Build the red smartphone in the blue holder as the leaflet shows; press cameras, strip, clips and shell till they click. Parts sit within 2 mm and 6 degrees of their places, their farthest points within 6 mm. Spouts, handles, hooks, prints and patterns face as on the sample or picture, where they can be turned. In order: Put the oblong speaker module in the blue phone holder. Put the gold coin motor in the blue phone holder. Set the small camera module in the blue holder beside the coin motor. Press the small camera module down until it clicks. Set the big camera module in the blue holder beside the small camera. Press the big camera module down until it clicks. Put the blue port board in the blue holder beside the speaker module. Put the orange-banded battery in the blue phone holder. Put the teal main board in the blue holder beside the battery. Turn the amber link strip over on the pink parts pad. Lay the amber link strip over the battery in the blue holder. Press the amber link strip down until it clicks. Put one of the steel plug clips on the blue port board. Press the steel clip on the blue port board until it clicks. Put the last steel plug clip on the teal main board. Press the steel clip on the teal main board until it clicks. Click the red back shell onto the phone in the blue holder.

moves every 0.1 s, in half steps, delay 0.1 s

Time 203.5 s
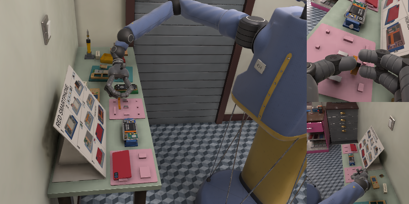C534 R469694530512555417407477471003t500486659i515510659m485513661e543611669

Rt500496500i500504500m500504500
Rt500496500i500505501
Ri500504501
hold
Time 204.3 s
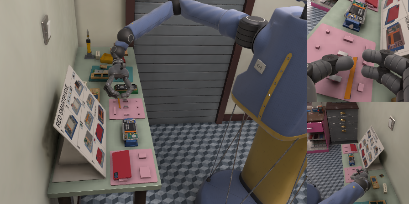C534 R469694530512555417407477471013t500482659i515516660m485517661e543611669

hold
hold
hold
hold
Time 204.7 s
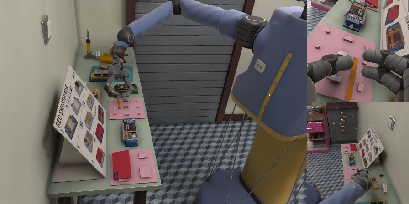C534 R469694530512555417407477471013t500481659i515517660m485517660e543611669

hold
hold
hold
R503496499506500500500
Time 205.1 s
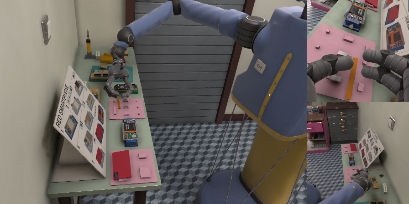C534 R469694530512555417407477471013t500481659i515517660m485517660e543611669

R503496499514500503500
R500496500524496504500e474478484
R499494502534488506500
R497494501541476511500
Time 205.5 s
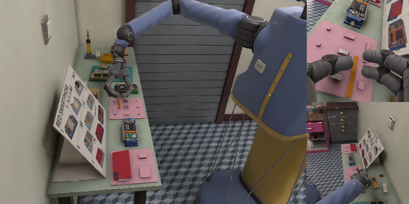C534 R469695530512562422408478469013t500481659i515517660m485517660e541609667

R497496503542464513500
R496496505541450515500
R498494506540438519500
R499496504536432524500e417436400
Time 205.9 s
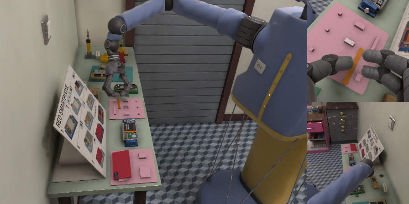C534 R468695532521582447421483441013t500481659i515517660m485517660e526600654

R501496504532428529500
R502496507528426534500
R504498508523426536500
R504498508514426531500e478466460
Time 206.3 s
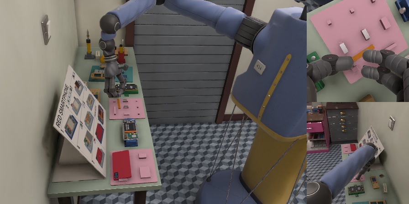C534 R468695534522595478464487408013t500481659i515517660m485517660e513589637

R501500509507424522500
R499500508502426513500
R501502509499426508500e493488485
R501500509498426506500e495484485
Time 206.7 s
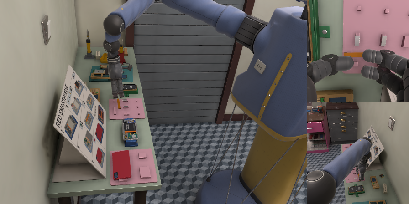C534 R467696536513599493520490403013t500481659i515517660m485517660e510583632

R500498511498426506500e496488488
R499498508498428506500e496492492
R501500509498426506500e498492495
R501500509498426506500e501492498
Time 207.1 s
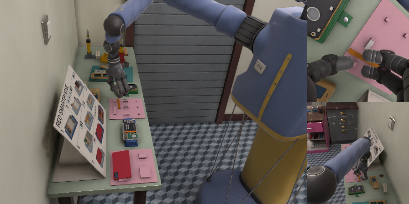C534 R467696538511599498568490428013t500481659i515517660m485517660e509580630

R500498511497426508500e504494501
R500498511497428508500e506494507
R501500509497428508500
R501500509497430508500
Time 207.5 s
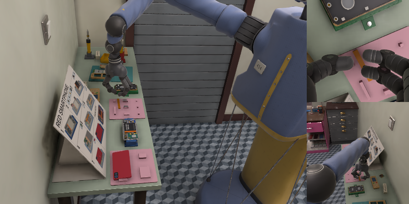C534 R466697541507600500596493475013t500481659i515517660m485517660e510578630

R501498509497434508500
R502498507498446506500e510498514
R502498505498458506500
R501498503499472504500
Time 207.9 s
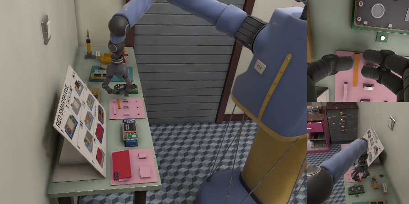C534 R466698543502600500597498522013t500481659i515517660m485517660e512577633

R502498501499482502500
hold
hold
hold
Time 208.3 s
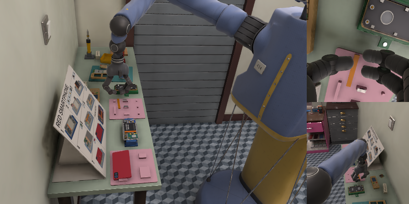C534 R466698543501600500593499537013t500481659i515517660m485517660e513577634

R502506501
R500516500
R500520500
R500518500
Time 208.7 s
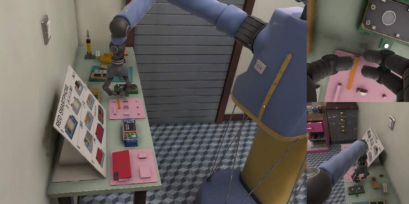C534 R466700543501600500593499537013t500481659i515517660m485517660e512578634

R503510499
hold
hold
hold
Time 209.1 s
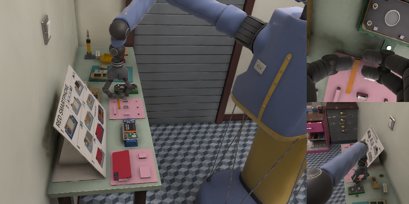C534 R466703543501600500593499537013t500481659i515517660m485517660e512579633

R501504498
R501510498
R503512499
R504510501
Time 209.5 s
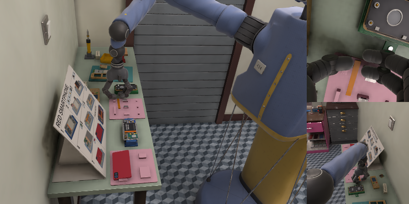C534 R465704543501600500593499537013t500481659i515517660m485517660e511580633

R504506501499500502500
R503500499
hold
hold
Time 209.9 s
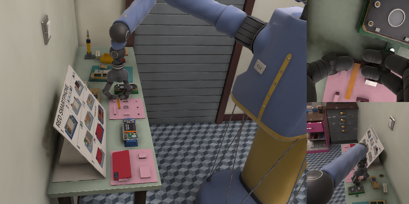C534 R466706543500600500593500537013t500481659i515517660m485517660e511581633

Rt500505499i500496500m500496500
Ri500495500m500495500
Rt500505500
Rt500504500i500495500m500495500
Rt500499500i500495500m500500501
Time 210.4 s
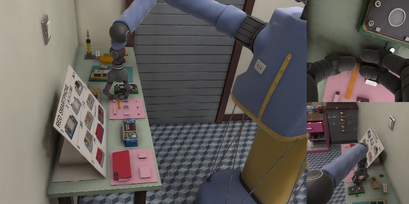C534 R465706543500600500593500537005t500486658i515513660m485513660e511581633

Ri500495500
Rt500501499i500500499m500498499
Rt500503499i500501499m500497498
hold
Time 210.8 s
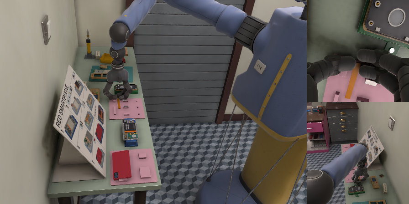C534 R466706543500600500593500537003t500485658i515508660m485513661e511581633

hold
R503492499e501492498
R503486499e502492501
R503478499
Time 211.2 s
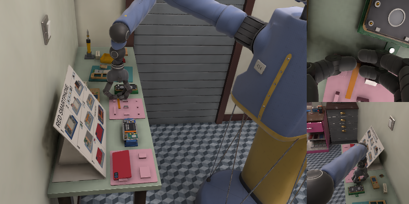C534 R466706543500600500593500537002t500486659i515509659m485513661e511580633

R502474501
R502470501
R503468497
R508464484
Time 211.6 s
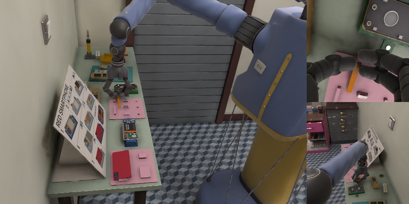C534 R465701544500600499593500537002t500486659i515509659m485513661e513579634

R514460467
R526468441e480478461
R535480417500502500500e470476442
R541490400
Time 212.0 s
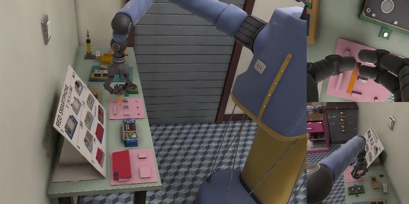C534 R468694537500600499593500537002t500486659i515509659m485513661e511575630

R543496394501504498500
R543498394e459490415
R543498394500502500500e463488416
R543496399e466492417
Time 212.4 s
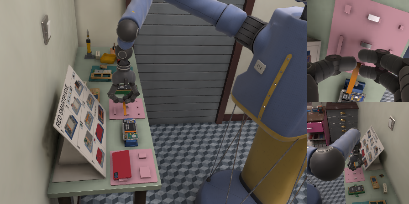C534 R475693517500600500594500534002t500486659i515509659m485513661e502570612

R540498408498504499500e472498426
R533502422e477502434
R524504439498502499500e483504447
R516510461
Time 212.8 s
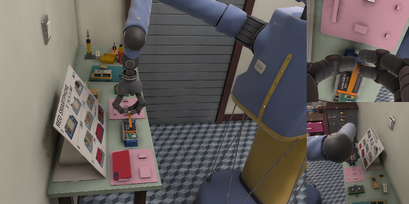C534 R484693495500600500595500532002t500486659i515509659m485513661e496568594

R509514480
R505508491500502500500
hold
hold
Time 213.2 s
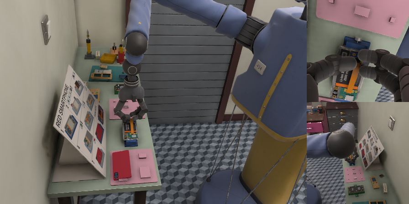C534 R486696489500600500595500531002t500486659i515509659m485513661e494569589

hold
R502498501
R503500503
R504504501500502500500
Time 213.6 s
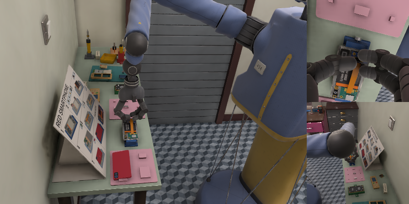C534 R486696489500600500595500531002t500486659i515509659m485513661e494569589

R502506501
R503506499
R503506499
R503506499
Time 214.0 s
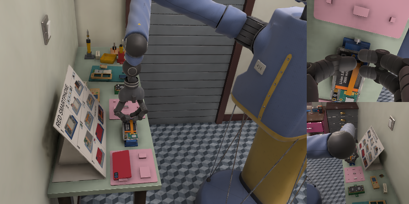C534 R486698489501600500595500530002t500486659i515509659m485513661e493571589

hold
R503500499
R503500499
hold
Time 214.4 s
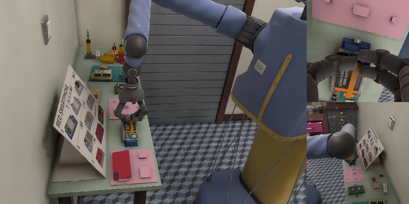C534 R486699489501600500595500530002t500486659i515509659m485513661e493571589

hold
hold
hold
R503496499499498502500
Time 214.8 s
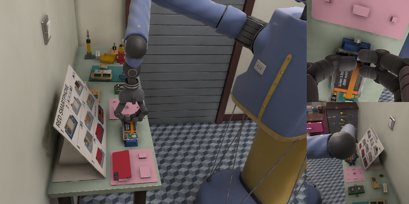C534 R486699489501600500595500530002t500486659i515509659m485513661e493572589

hold
hold
R503498499
hold
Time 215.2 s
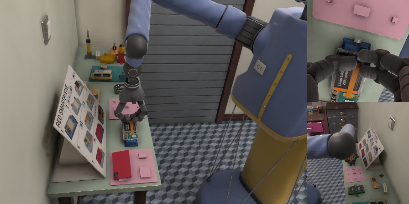C534 R486699489500600499595500531002t500486659i515509659m485513661e493571589

hold
hold
Rt500501499m500499499
Rt500501500m500499500
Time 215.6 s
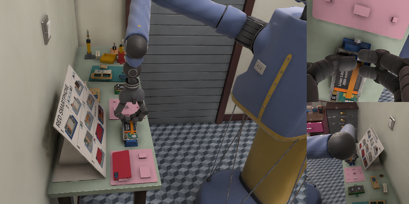C534 R486699489500600499595500531002t500486659i515509659m485513661e493571589

Rt500498500i500502500m500502500
Rt500497500i500503500m500503500
Rt500495500i500506500m500505500
Rm500503500
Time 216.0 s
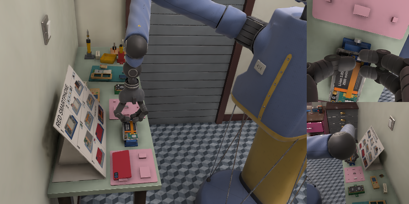C534 R486699489500600499595500531006t500484659i515511659m485515661e493571589

Rt500498500i500504501
hold
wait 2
R503492497i500501500
R501482492
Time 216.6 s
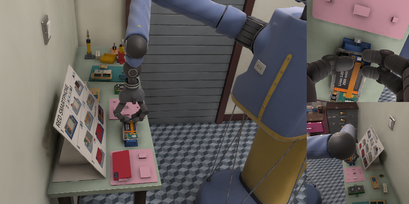C534 R486699489500600499595500531012t500482659i515516660m485517661e493571589

R500480483499502502500
R496486469499508504500m500500499
R496492458500514506500
R495496456499518508500
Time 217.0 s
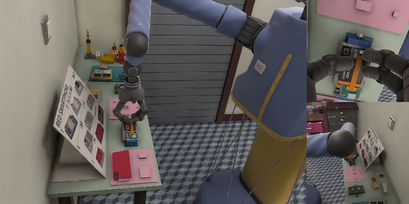C534 R486696486499600499596502529013t500482659i515517660m485517661e493570586

R497502461497518509500e493498466
R498506471497516508500e494504476
R500506483498510506500
R502504494499504504500
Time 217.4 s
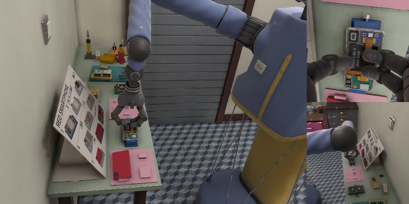C534 R484697478493600499598507516013t500482659i515517660m485517660e491570578

R503498499
hold
hold
R503498499
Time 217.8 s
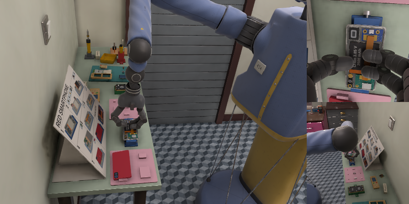C534 R484698477491600498599509514013t500482659i515517660m485517660e491570578

R503500499
hold
R503500499
R503502499
hold
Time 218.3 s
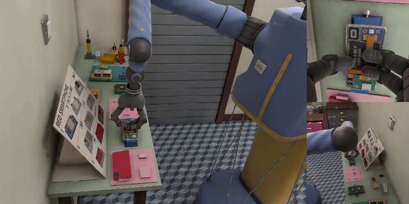C534 R484698477491600498599509514013t500482659i515517660m485517660e491571578

R503498499
Rm500500501
Ri500501501
hold
hold
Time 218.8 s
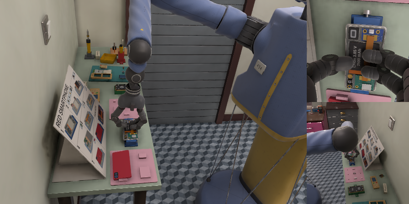C534 R484698477491600498599509514012t500482659i515516660m485516660e491571577

Ri500501501
R502498501
Rm500501501
R503498499500498500500
hold
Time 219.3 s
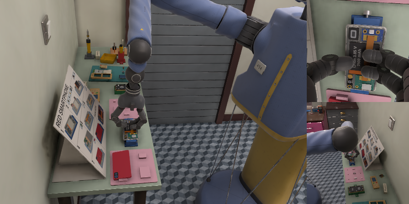C534 R484698477492600498599509515013t500482659i515517660m485516660e491571578

hold
hold
R503498499500498500500
R503498499500496500500m500501500
R503498499500494500500
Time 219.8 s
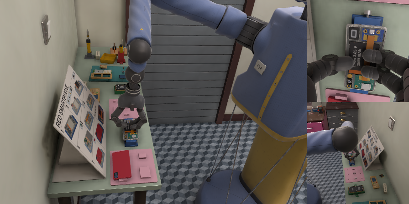C534 R484698477492600498598508516013t500482659i515517660m485517660e491571578

hold
hold
R501498498499498502500
R501498498499496502500m500499500
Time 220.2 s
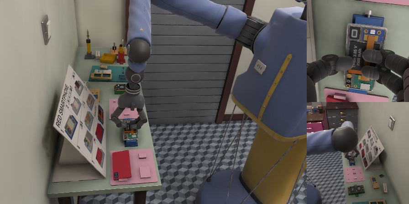C534 R484698477492600498598508519013t500482659i515517660m485517660e491571578

R503500499502496501500
R503504499
R503506499
R503508499
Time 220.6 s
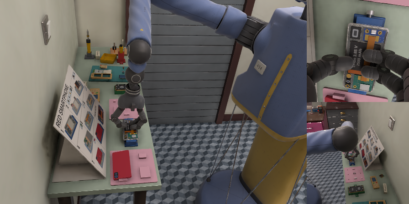C534 R484699477492600498597508521013t500482659i515517660m485516660e491571577

R501512498m500501500
R501516498i500501502m500501501
R501518498
Rm500502503
